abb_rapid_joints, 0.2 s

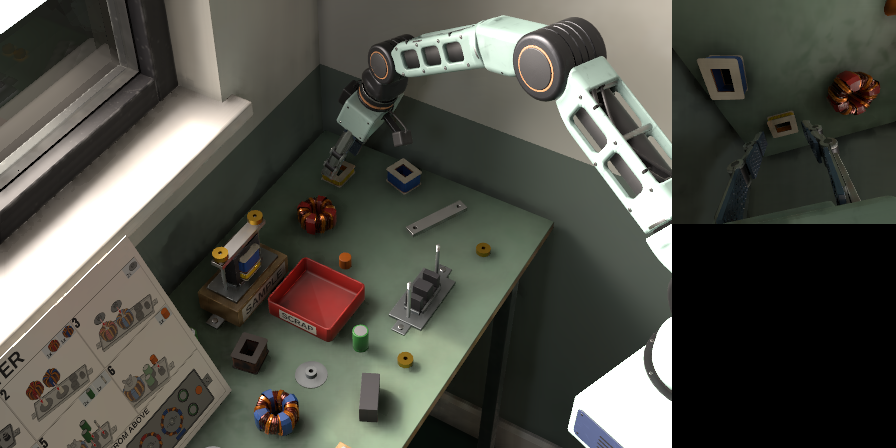R joints 4 61 8 65 1 33 -20, 765 29 814, 36 11 -93, -31 95 0, 63. Torso joints 326. Camera -369 867 2120, 56 -40 -72, -61 -80 -3
MoveAbsJ [4.5,60.7,8.0,65.2,0.5,33.4,-20.3], vmax, fine, tool0;
g_MoveTo 62.6;
Set_torso [326.3];

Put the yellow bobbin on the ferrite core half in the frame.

MoveAbsJ [4.4,62.3,7.9,64.3,0.5,32.6,-20.4], vmax, fine, tool0;
